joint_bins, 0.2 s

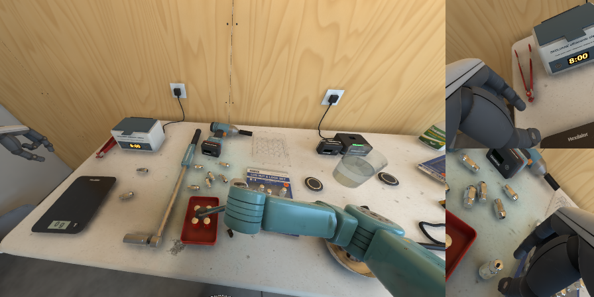R joints 62 13 -76 123 17 -113 85, 423 -6 80, 0 0 -100, 100 -4 0, 18, tips 15 24 125, 15 70 126, 7 44 74. L joints 67 96 -59 76 111 -51 -4, 472 625 191, 7 -25 -97, -96 -28 0, 17, tips 15 -25 124, 15 -70 126, 6 -44 74. Torso joints 215. Base. Head 6 43. Camera 190 9 533, 73 8 -68, 11 -99 0

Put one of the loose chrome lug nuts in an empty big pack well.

127 126 126 121 125 133 128 49 128 128 128 128 128 128 128 128 128 128 128 128 128 128 128 128 45 128 128 128 128 128 128 128 128 128 128 128 128 128 128 128
